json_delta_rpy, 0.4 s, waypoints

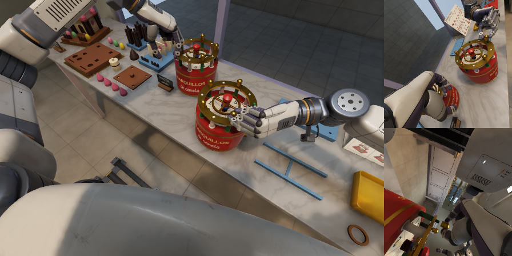R 395 -30 222, 41 87 -29, -91 42 0, 7, tips 15 31 124, 16 60 125, 6 45 63, -10 42 56, -22 42 51. L 547 217 272, 0 0 -100, -42 91 0, 37, tips 15 -21 124, 24 -73 126, 6 -73 125, -10 -40 66, -21 -39 59. Camera 118 18 549, 53 14 -84, 26 -97 0

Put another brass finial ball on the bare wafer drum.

{"right": {"position": {"x": -0.3, "y": -0.3, "z": -7.6}, "rotation": {"roll": -2.3, "pitch": -0.6, "yaw": 0.0}, "grip": 0.00, "thumb": {"thumb_x": 0.8, "thumb_y": 11.2, "thumb_z": -3.0}, "index": {"index_x": 1.2, "index_y": -10.1, "index_z": -3.3}, "middle": {"middle_x": -0.1, "middle_y": 0.0, "middle_z": 0.2}, "ring": {"ring_x": -0.5, "ring_y": -0.5, "ring_z": 0.6}, "little": {"little_x": 0.6, "little_y": -0.5, "little_z": 0.3}}, "left": {"position": {"x": -0.1, "y": -0.1, "z": 0.0}, "thumb": {"thumb_x": 0.0, "thumb_y": -0.1, "thumb_z": 0.0}, "index": {"index_x": 0.0, "index_y": 0.2, "index_z": 0.0}, "middle": {"middle_x": 0.0, "middle_y": -0.5, "middle_z": 0.0}, "ring": {"ring_x": 0.0, "ring_y": 0.1, "ring_z": 0.0}, "little": {"little_x": 0.2, "little_y": -0.1, "little_z": 0.0}}}
